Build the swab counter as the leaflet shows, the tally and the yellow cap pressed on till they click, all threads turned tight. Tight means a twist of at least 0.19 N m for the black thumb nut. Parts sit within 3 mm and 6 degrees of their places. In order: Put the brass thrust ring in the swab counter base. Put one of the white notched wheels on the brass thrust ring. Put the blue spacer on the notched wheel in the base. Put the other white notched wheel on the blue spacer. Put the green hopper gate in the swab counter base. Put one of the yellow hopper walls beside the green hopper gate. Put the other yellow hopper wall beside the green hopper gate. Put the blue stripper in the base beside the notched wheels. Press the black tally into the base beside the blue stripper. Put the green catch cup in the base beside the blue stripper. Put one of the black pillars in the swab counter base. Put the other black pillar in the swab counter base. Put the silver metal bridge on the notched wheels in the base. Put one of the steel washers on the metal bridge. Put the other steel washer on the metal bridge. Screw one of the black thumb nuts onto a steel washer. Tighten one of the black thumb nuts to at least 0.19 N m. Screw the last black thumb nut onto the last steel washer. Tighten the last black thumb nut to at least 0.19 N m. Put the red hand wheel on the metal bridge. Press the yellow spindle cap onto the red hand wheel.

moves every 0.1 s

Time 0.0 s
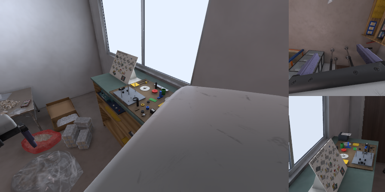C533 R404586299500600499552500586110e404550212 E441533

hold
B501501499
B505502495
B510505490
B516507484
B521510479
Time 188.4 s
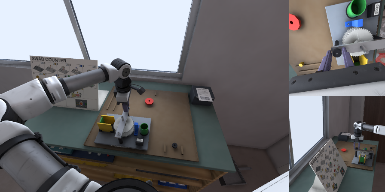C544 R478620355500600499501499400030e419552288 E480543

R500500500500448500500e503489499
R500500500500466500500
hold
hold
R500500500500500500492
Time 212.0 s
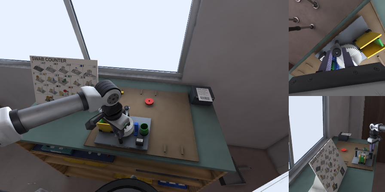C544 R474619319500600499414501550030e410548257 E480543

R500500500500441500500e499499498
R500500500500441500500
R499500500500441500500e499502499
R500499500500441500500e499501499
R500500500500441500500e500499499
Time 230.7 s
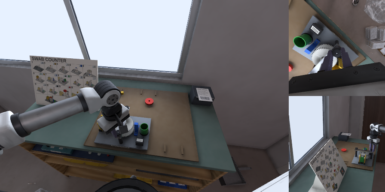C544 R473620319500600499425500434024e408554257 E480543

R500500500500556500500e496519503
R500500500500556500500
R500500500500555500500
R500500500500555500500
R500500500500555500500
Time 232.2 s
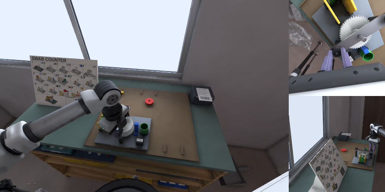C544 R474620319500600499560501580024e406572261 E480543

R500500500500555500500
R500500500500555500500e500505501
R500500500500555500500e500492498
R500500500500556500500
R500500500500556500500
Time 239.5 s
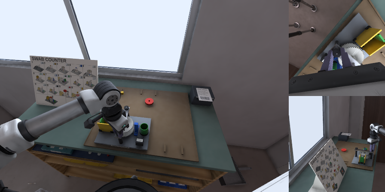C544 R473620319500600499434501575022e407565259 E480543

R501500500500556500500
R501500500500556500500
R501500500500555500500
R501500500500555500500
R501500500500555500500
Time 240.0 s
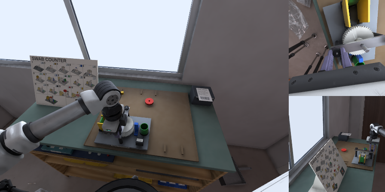C544 R473620319500600499525501597022e406572260 E480543

R501500500500556500500e500506502
R501500500500556500500e499494498
R501500500500555500500
R501500500500555500500
R501500500500556500500
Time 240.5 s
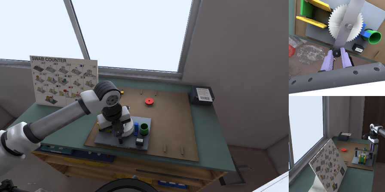C544 R474620319500600499594500533022e406573260 E480543

R501500500500556500500e501495501
R501500500500555500500e499489497
R500500500500555500500
R500500500500556500500
R500500500500545500500
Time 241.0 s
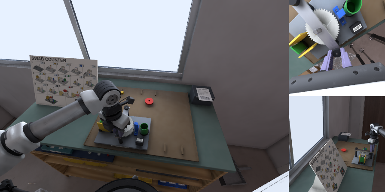C544 R474620319500600499581500442022e406573260 E480543

R500500500500524500500
hold
hold
R500500500500502500510
R500500500500501500508
hold
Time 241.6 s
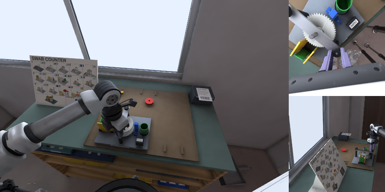C544 R474620319500600499574500433023e406574261 E480543

R500500500500501500500
hold
hold
R500500500500497500500
R500500500500483500500
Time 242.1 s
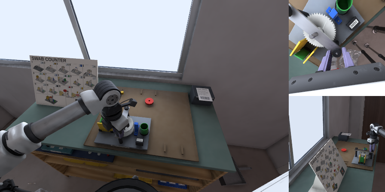C544 R474620319500600499576500435031e406574261 E480543

R500500500500467500500
R500500500500457500500
R500500500500455500500
R500500500500455500500
R500500500500456500500
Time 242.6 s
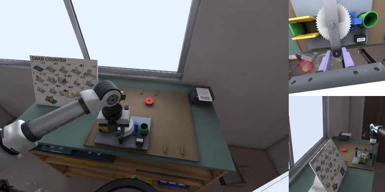C544 R474620319500600499600500504031e406569260 E480543

R500499500500456500500
R500500500500458500500
R500500500500472500500
R500500500
hold
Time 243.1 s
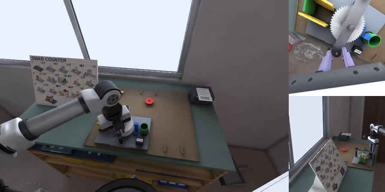C544 R474620319500600499586500550031e407565259 E480543

R500500500500500500492
hold
hold
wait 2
R500500500500500499492
hold
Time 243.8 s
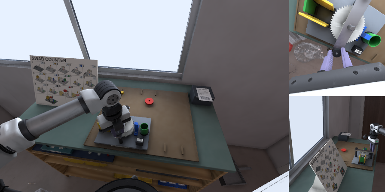C544 R473620319500600499586500550024e407565259 E480543

hold
R500500500500503500500
R500500500500514500500
R500500500500526500500
R500500500500532500500
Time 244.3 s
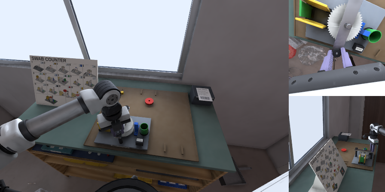C544 R473620319500600499594500534024e406567259 E480543

R500500500500531500500
R500500500500521500500
hold
hold
R500500500500501500492
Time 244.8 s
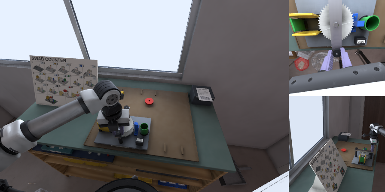C544 R473620319500600499600500506023e406569260 E480543

R500500499500505500500
R500500499500523500500
R500500499500540500500
R500500500500534500500
hold
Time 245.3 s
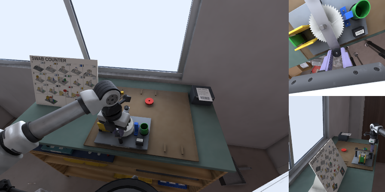C544 R473620319500600499594500467024e406571260 E480543

hold
hold
hold
hold
R500500500500501500511
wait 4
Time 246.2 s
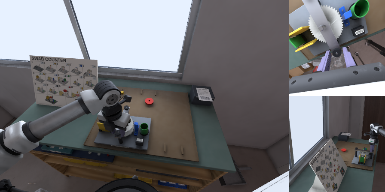C544 R473620319500600499594500465035e406571260 E480543

hold
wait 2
R500494500
R502488502500499500535
R507479513500498500500
R513474526500496500500
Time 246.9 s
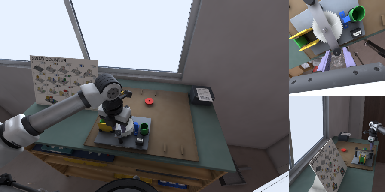C544 R475613323500600499594500467035e407569263 E480543

R519479538500495500500
R523489544500495500500
R525497547501495500500
R525501547501495500500
R525504547501495500500
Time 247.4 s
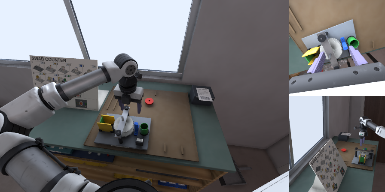C544 R486609343500600499597500475070e416562287 E480543

R525507547501495500500
R524509547501495500500
R524511547500495500500
R523514546501495500500
R523517545501494500500
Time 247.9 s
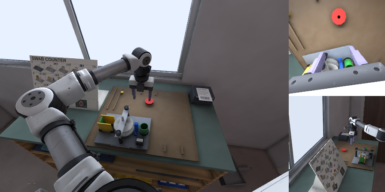C544 R498614367500600499599500484070e431563307 E480543

R523521544501494500500
R522524542501495500500
R518527535501496500500
R513528527501496500500
R507525517501497500500
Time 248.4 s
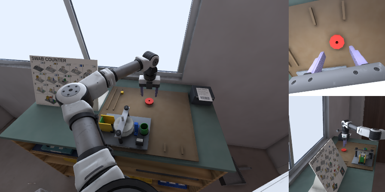C544 R509627387500600500600500493070e446568321 E480543

R504520509501498500500
R501511503
R500505500
R499501500500500500500
R500500500
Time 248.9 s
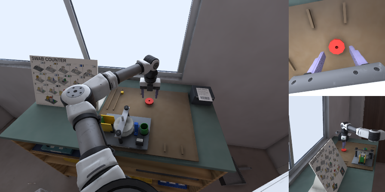C544 R509631388500600500600501494070e448571322 E480543

hold
hold
hold
R499507500
R499515500
R500522500
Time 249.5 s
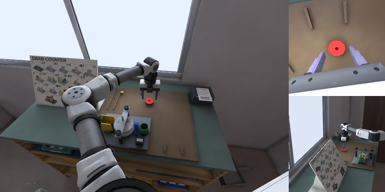C544 R509634388500600500600500494070e448572322 E480543

R500523500
R500519500
R500511500
hold
R500502500
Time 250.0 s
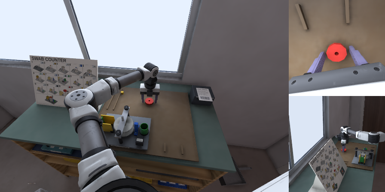C544 R509642388500600500600500494070e448576322 E480543

R500501500500500500460
R500500500500500500460
R500499500500500500460
R500500500500500500460
R500500500500500500460
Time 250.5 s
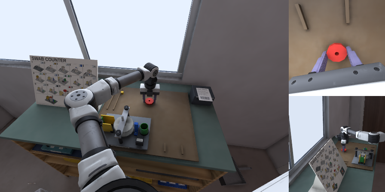C544 R509642388500600500600500494054e448576322 E480543

R500500500500500500490
R500500500500500500490
R500500500500500500490
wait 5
R500495500
R499487499
R495473493500496500500
R490462485500491499500
R484459476500489499500
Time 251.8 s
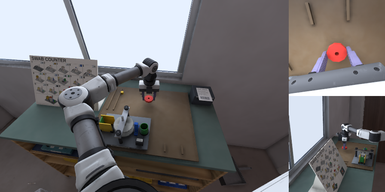C544 R507632385500600501600500500054e445571320 E480543

R479463469499489500500e473483478
R476469464499489500500e470488474
R475473462499489500500e470487471
R474476461499489500500
R474478460499489500500
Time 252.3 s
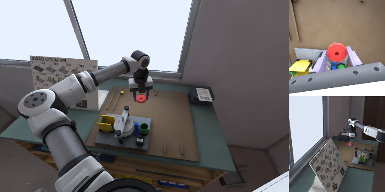C544 R496617367500600500598500520054e430563306 E480543

R474480459499489500500
R473482458500489500500
R472484457500489500500
R472487458499489500500
R474493461499489500500
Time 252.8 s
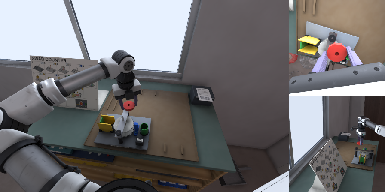C544 R483608348500600501593500537054e416559285 E480543

R479500467499491500500
R487507480499495500500
R495509492
R499507499
hold
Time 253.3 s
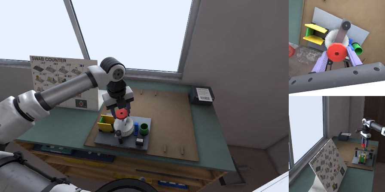C544 R476610337500600499589500546054e411560275 E480543

hold
hold
R500503501501499500500
R500506501502498500500
R500508500
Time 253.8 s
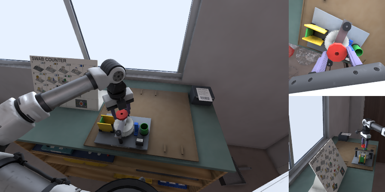C544 R476611337500600501588500547054e411561274 E480543

R500507500
R500504500
hold
R500500500
hold
R500502500
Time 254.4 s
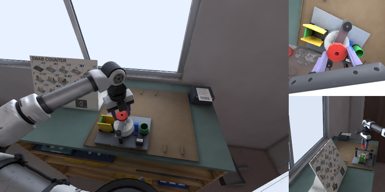C544 R476613337500600501588500547054e411561274 E480543

R500509500500500501500
R500517500
R500517500
R500511500
R500505500
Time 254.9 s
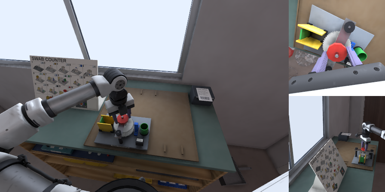C544 R476619337499600501588500547054e411564275 E480543

hold
hold
R500501500500500500510
hold
R500502500
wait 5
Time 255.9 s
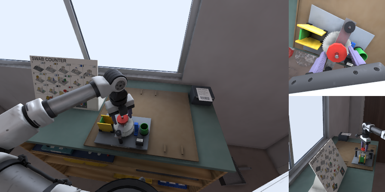C544 R476620337499600501588500547064e411564275 E480543

R500493500
R500486502500499500472
R498478513500495500500
R496477526500490500500
R493486542500485500500
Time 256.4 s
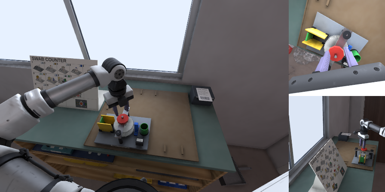C544 R475611344499600501583500555036e412560278 E480543

R491498551500482500500
R490506556500481500500
R490509557500480500500
R490511557500480500500
R490513557501480500500
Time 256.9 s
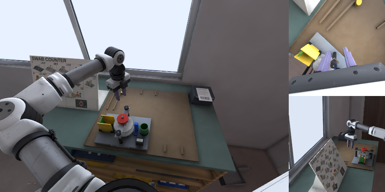C544 R470615373499600499560501580036e421560295 E480543

R490515556501480500500
R491517556501480500500
R491519555501480499500
R491521553501481500500
R491523547501482500500
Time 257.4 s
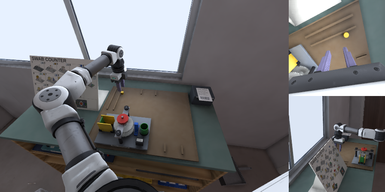C544 R466622398500600500532500595036e436565313 E480543

R493524539501484500500
R495522526501488500500
R497519514501492501500
R498511506501496501500
R500505502
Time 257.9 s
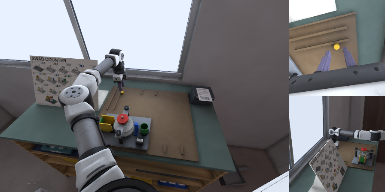C544 R463632410499600500513500599036e446571321 E480543

R500501500500500500500
hold
R500501500
R500507500
R500515500
R499522500
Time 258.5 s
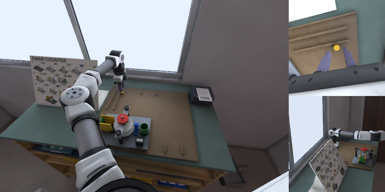C544 R463635410499600500513500599036e446573321 E480543

R499523500500500499500
R500518500
R500511500
hold
hold
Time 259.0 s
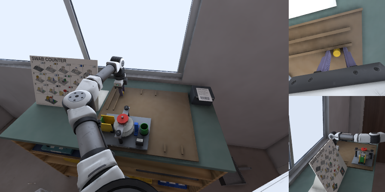C544 R463643410500600500513500599036e446577321 E480543

R500500500
R500500500500500500464
hold
hold
hold
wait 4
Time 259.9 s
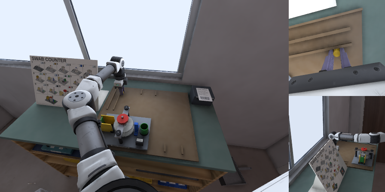C544 R463643410500600500513500599019e446577321 E480543

R500494500
R500486499
R501472493
R502461485
R504459473
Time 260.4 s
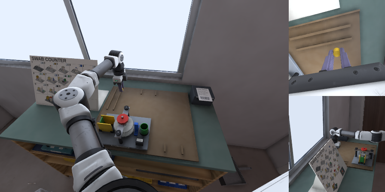C544 R464630406500600501513499599019e443571319 E480543

R506465462
R508472455
R508476452
R508479451e473489469
R508481450e476490470
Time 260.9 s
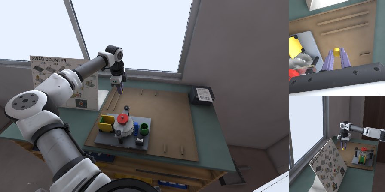C544 R468617383500600501513499599019e428562304 E480543

R509483449e478490469
R509484448499501499500e480491469
R509485448
R509486448
R509489448
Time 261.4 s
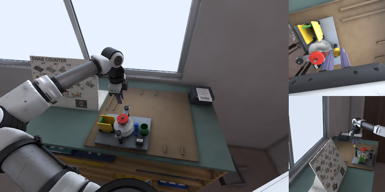C544 R472609356500600500514500599019e417557287 E480543

R509491448
R509496452
R508502459
R505508475
R502510491
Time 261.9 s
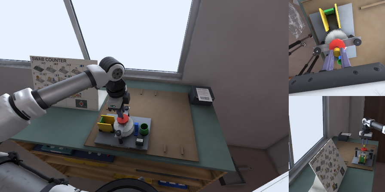C544 R476610337501600500514500599019e412556273 E480543

R500508500499500500500
hold
R500500500
hold
hold
R501503500
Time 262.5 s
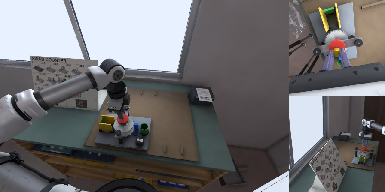C544 R476611337500600499514501599019e412557274 E480543

R501505500500500501500
R501507500
R500506500
R500504500
hold
